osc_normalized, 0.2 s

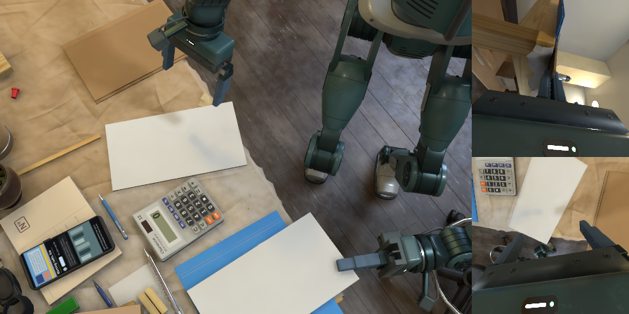R 343 -433 130, 22 -14 -96, -43 -90 3, 109. L 578 -100 6, 38 -92 1, 0 1 100, 3. Camera 820 -229 911, -40 -11 -91, -24 97 -1

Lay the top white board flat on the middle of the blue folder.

[0.000, 0.000, 0.000, 0.000, 0.000, 0.000, -0.99, 0.000, 0.000, 0.000, 0.005, -0.002, 0.000, 0.72]
